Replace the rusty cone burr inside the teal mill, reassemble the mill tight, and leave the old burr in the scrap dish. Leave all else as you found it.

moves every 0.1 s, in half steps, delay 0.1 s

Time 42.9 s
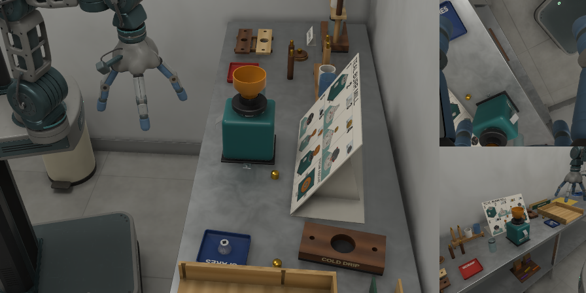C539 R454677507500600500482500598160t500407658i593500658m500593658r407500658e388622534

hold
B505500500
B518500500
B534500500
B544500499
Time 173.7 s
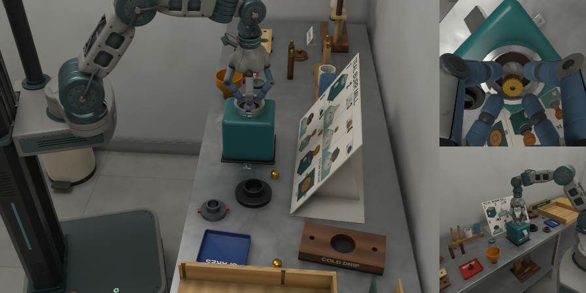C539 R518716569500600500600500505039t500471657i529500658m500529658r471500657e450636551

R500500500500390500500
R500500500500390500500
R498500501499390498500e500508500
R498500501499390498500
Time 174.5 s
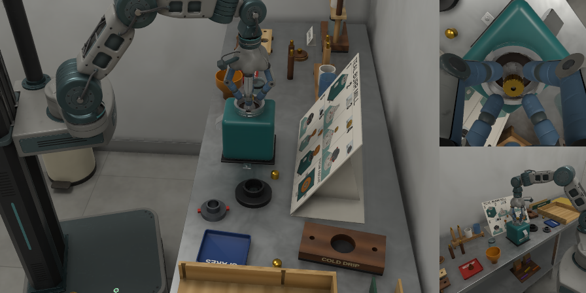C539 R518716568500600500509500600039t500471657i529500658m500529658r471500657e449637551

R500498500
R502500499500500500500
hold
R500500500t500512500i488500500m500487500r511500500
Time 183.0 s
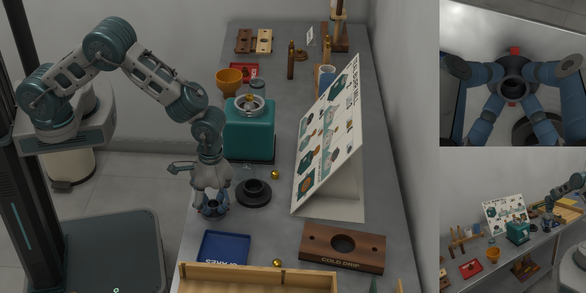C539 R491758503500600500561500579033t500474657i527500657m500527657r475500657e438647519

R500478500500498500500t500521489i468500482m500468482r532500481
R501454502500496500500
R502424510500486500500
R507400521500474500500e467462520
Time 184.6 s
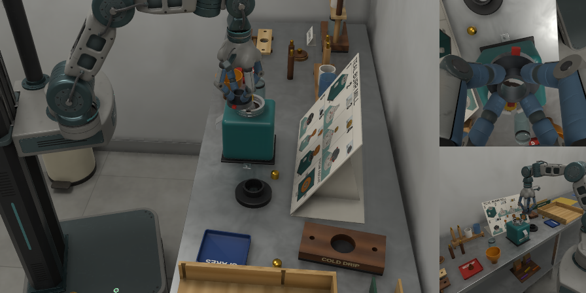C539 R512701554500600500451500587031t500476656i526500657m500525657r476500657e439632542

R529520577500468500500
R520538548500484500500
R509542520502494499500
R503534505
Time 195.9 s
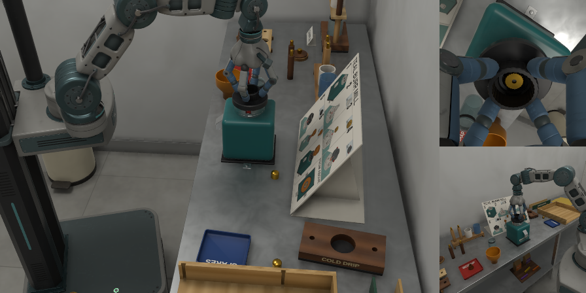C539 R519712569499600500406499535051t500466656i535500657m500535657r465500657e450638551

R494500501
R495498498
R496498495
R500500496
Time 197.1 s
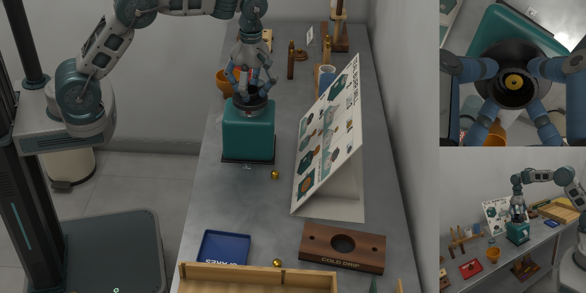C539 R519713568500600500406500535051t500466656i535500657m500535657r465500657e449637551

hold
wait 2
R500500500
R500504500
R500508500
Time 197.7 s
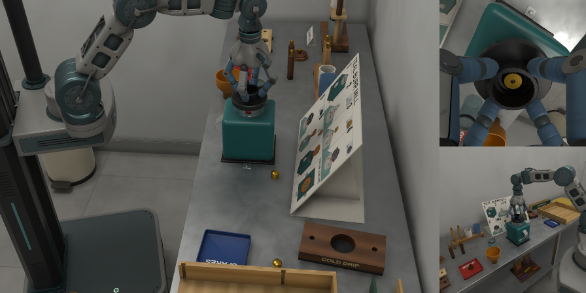C539 R518713568500600500406500535051t500466656i535500657m500535657r465500657e449637551

R500510500
R500510500
R500510500
R500508500
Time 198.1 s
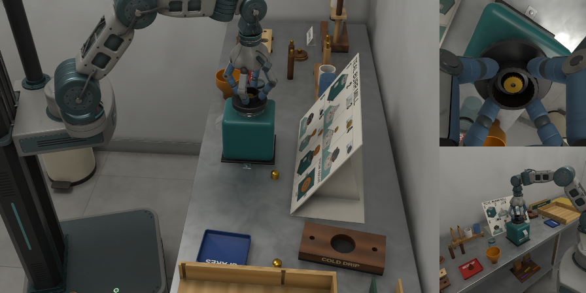C539 R518715569500600500406500535051t500466656i535500657m500535657r465500657e449638551

hold
R500506500
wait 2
R500506500500544500500
R500506500500586500500
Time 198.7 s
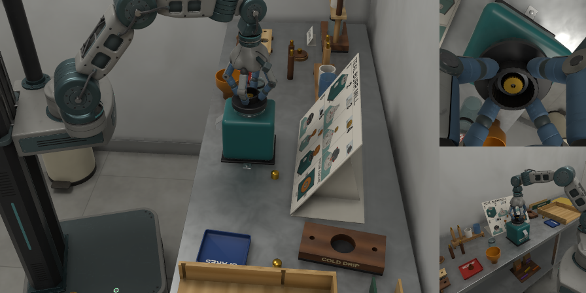C539 R518715569500600500408500539051t500466656i535500656m500535657r465500657e450638551

R500506500500604500500
R500506500500606500500e500502500
R502506499500606500500
R502506499500604500500
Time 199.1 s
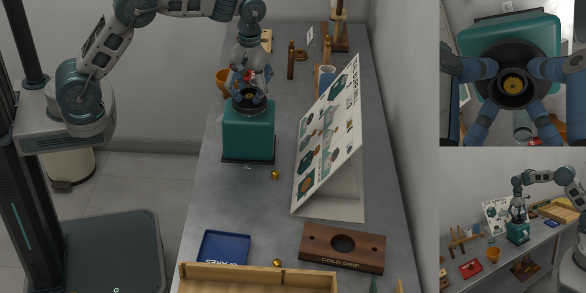C539 R518715568500600500460500591051t500466656i535500656m500535657r465500657e449637551

R502506499500604500500t500520492m500465482
R502506499500606500500e504506500
R502506499500606500500
R502506499500606500500
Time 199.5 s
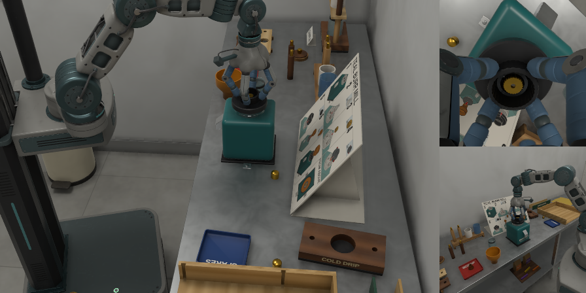C539 R518715568500600500535500594051t500466656i535500656m500535656r465500657e449637551

R504506498500606500500
R504506498500606500500
R504506498500606500500
R503506497501606502500
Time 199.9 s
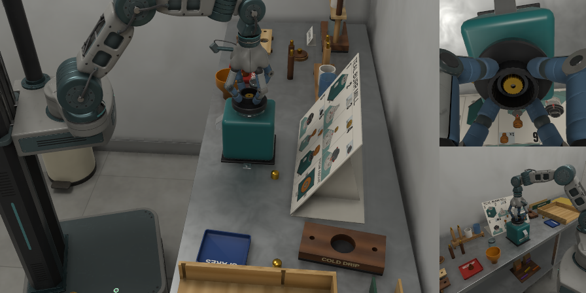C539 R518715568500600500591500543051t500465656i535500656m500535656r466500657e449636551

R503506497500606500500e502504499
R503506497500606500500
R501506497500606500500
R501506497500606500500
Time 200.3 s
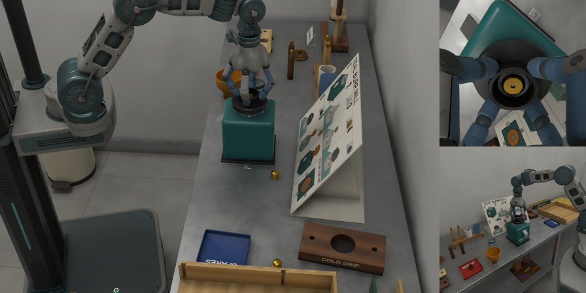C539 R518715568500600500594500467051t500465656i535500656m500535656r465500657e449636551

R501506497500606500500
R501506497500606500500
R501506497500606500500e499506498
R501506497500606500500
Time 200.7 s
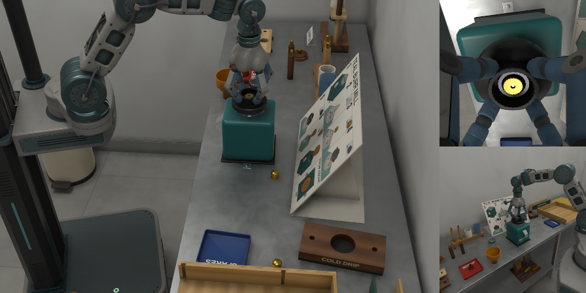C539 R518715569500600500544500410051t500465656i535500656m500535656r465500657e450635552

R500506496500606500500
R501506497500606500500i465499482m500466482r534499483
R501506497500606500500
R499506498500604500500
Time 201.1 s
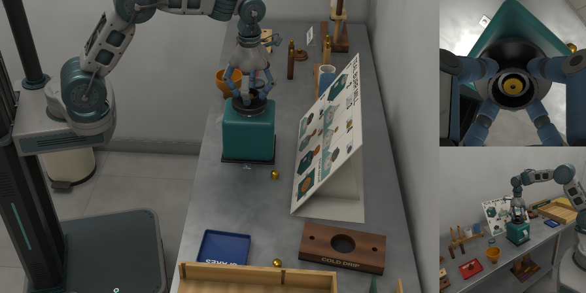C539 R518716569500600500469500405051t500465656i535500656m500535656r465500657e450635552

R499506498500604500500
R499506498500598500500
R499506498500564500500
hold
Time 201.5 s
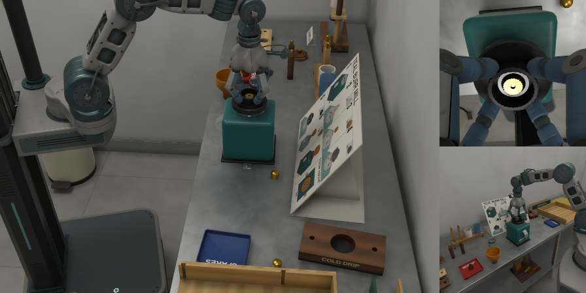C539 R518716569500600500414500448051t500465656i535500656m500535656r465500657e450634552

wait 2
R499502498t500510497i481499493m500482493r518499493
R499500498t500499500i499500500m500499500r499500500
Rt500498500i502500500m500502500r498500500
R499500498500492500500t500496500i504500500m500504500r496500500
R499500498500454500500t500495500i506500500m500506500r494500500e500508496
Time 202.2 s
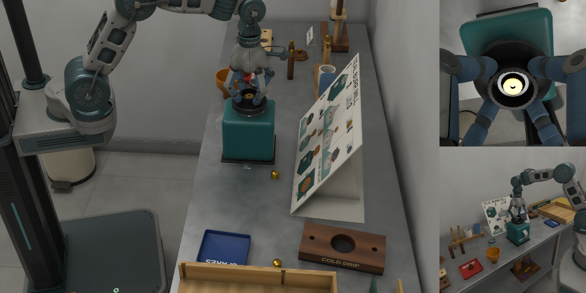C539 R518716569500600500412500452055t500463656i537500657m500537657r463500657e450633552

R499500498500412500500t500493500i506500500m500506500r493500500
R500500500500392500500t500496501m500504501
R501500502500390500500t500498501r498500501
R501500502500390500500
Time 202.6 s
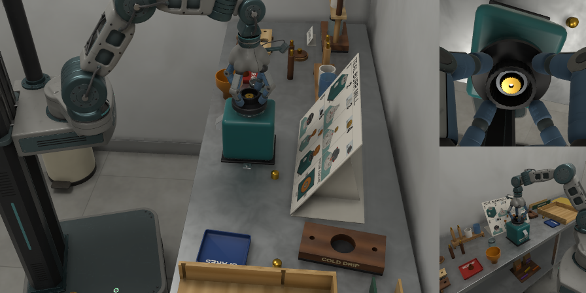C539 R518716568500600500449500414067t500457657i543500657m500543657r456500657e449634552

R500500500500388500500e501510497
R500500500500388500500
R500500500500390500500
R500498500500390500500
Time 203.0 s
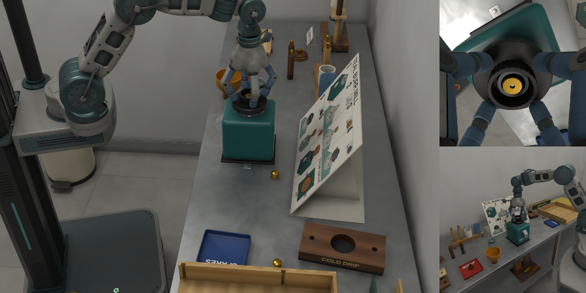C539 R518716568500600500529500404068t500456657i544500657m500544658r456500658e449635551

R500500500500390500500
R500500500500390500500
R500500500500388500500i500500501
R500500500500388500500e504508498
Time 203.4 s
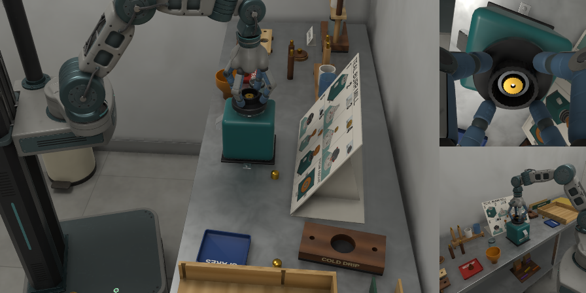C539 R518715568500600500590500456068t500456657i544500657m500544658r456500658e449635551

R500500500498390501500
R500500500500390500500
R501500502500390500500
R500500500500390500500
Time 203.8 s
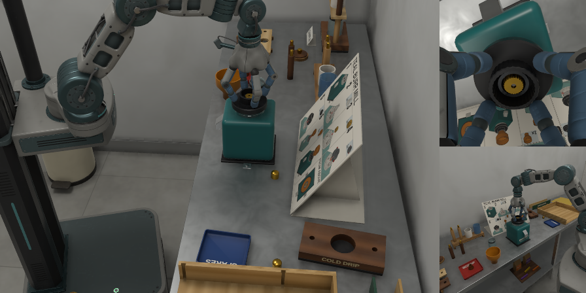C539 R518715568500600500593500536068t500456657i544500658m500544658r456500658e449636551

R500500500500388500500e499508498
R500500500500388500500
R500500500500390500500
R500500500499390498500
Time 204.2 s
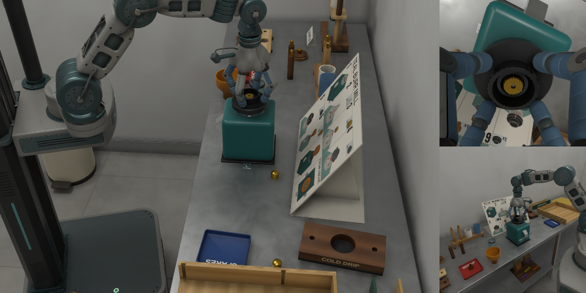C539 R518715568500600500536500593068t500456657i544500658m500544658r456500658e449637551

R500500500499390498500
R498500501500390500500
R500500500500388500500e499506498
R500500500500388500500
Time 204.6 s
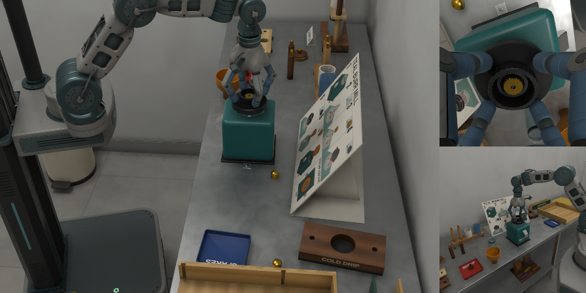C539 R518715568500600500457500590068t500456657i544500658m500544658r456500658e449637551

R500500500499390498500
R500500500499390498500
R500500500500396500500
R500500500500434500500
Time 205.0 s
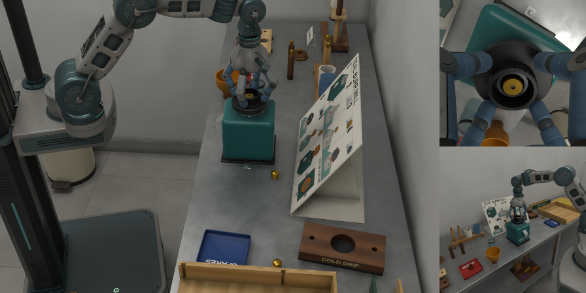C539 R518716568500600500404500529068t500456657i544500658m500544658r456500658e449637551

hold
hold
hold
hold
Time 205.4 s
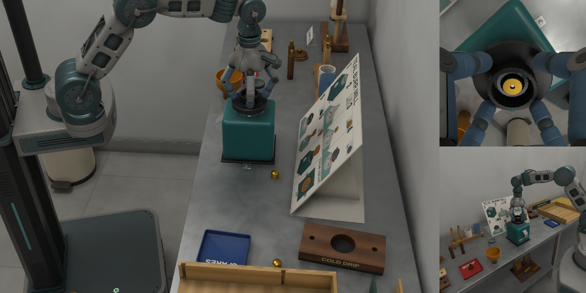C539 R518716568500600500400500500068t500456657i544500658m500544658r456500658e449637551

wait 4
Rt500512500i488500500m500488500r512500500
hold
Rt500502500i495500499m500496499r505500499
Rt500509496i484500494m500484494r517500494
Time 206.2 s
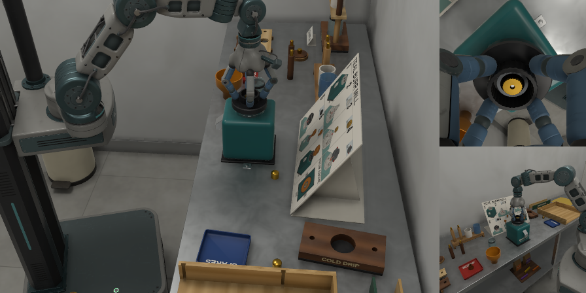C539 R518716568500600500400500501054t500464658i536500658m500537658r463500658e449637551

R500500500500502500500t500519492i471500487m500471487r530500486
R500500500500510500500t500525489i463500481m500463481r538500480e502508499
R500498500500546500500t500523490r537500481e502508499
R500498500500586500500
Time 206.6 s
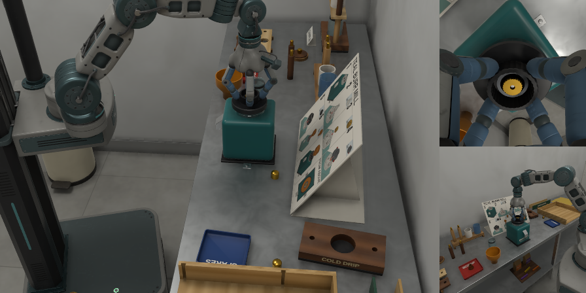C539 R518716568500600500400500504050t500465656i534500657m500535657r465500657e449638551

R500498500500608500500i465500482
R500498500500612500500
R500498500500610500500
R500498500500610500500e500500500
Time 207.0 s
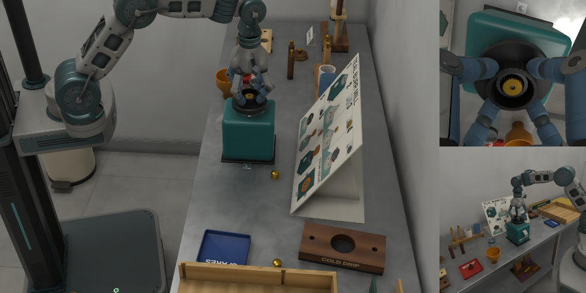C539 R518716568500600500427500569050t500466656i534500657m500535657r465500657e449637551

R500498500500612500500
R500498500500612500500
R500498500500610500500
R500498500500610500500e500500500
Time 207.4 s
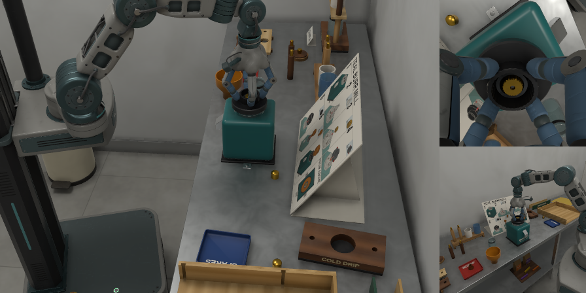C539 R518716569500600500501500600050t500466656i534500657m500535657r465500657e449637551

R502498499500612500500
R502498499500612500500
R502498499500610500500
R502498499500610500500e500500500
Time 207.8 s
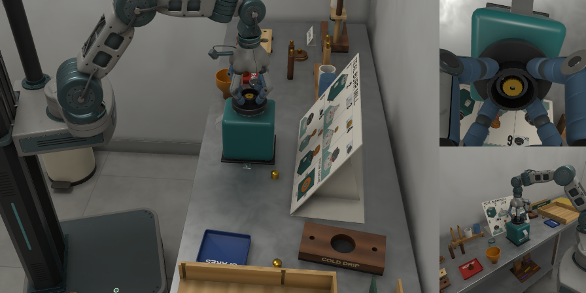C539 R518716569500600500574500567050t500465656i534500657m500535657r465500657e449636551

R502498499500612500500
R502498499500612500500
R502498499500610500500
R499498498500610500500e499502498
